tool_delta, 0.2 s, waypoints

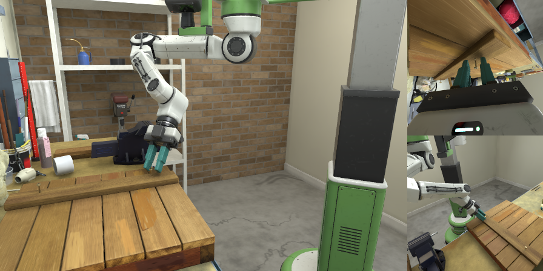R -148 295 768, -23 77 -60, 94 3 -33, 26. Camera 1298, 0 25 97, 100 0 0

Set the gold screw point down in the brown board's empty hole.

R497500491500500500540
